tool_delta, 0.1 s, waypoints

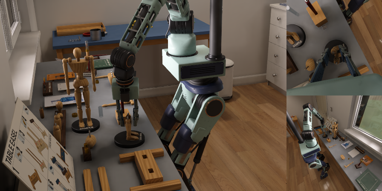R -88 641 1347, 0 97 26, 100 1 -3, 38. Base. Camera 723, -2 37 93, 100 5 0

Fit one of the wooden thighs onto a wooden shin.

R505500481 B500500500
